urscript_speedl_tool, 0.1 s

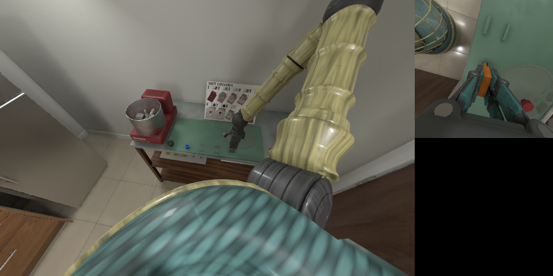R 172 747 521, 0 100 1, 14 -1 99, 13. Base. Head -39 52. Camera 841, 0 79 61, 100 0 0

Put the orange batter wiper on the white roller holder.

speedl(in_tool([0.006, 0.007, -0.121, 0.01, -0.01, 0.04]), a=5)
rq_move(252)
set_base([0.000, 0.000, 0.00])
set_head([0.00, 0.00])
